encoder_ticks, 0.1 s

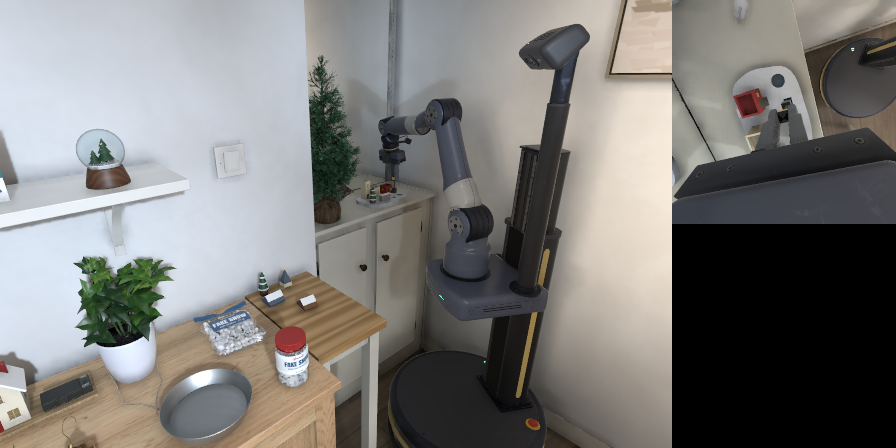R joints 75 32 65 -12 78 77, 153 -509 212, -18 -12 -98, -50 86 -2, 14. Torso joints 447. Base. Camera 667 1070 648, -15 -92 -37, -99 17 -2
2897,2417,2792,1910,2938,2929,14,447,0,0,2048

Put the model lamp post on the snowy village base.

2897,2418,2802,1909,2926,2931,0,447,0,0,2048
